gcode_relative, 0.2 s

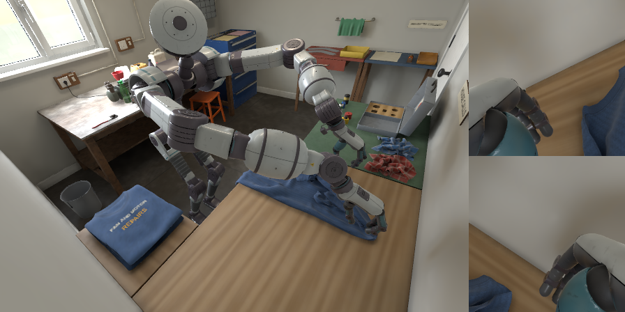R 1058 -164 125, 10 0 -99, 99 4 10, 32, tips 21 32 153, 30 84 155, 6 84 154. L 926 126 122, 0 -1 -100, -98 -22 1, 47, tips 22 -24 154, 30 -91 155, 6 -92 155. Base. Camera 1019 -730 797, -51 59 -63, 80 60 -8

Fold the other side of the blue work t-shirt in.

T1 G91 G1 X-25.9 Y-23.2 Z13.7 A-0.1 B1.5 C2.3 S37.6
T1 M100 (thumb) -0.1 -1.9 0.0
T1 M100 (index) 0.0 1.5 0.0
T1 M100 (middle) 0.0 1.6 0.0
T2 G91 G1 X5.4 Y-4.3 Z-3.1 A0.3 B0.3 C5.4 S45.1
T2 M100 (thumb) 0.2 -1.1 0.0
T2 M100 (index) 0.0 0.9 0.0
T2 M100 (middle) 0.0 0.9 0.0
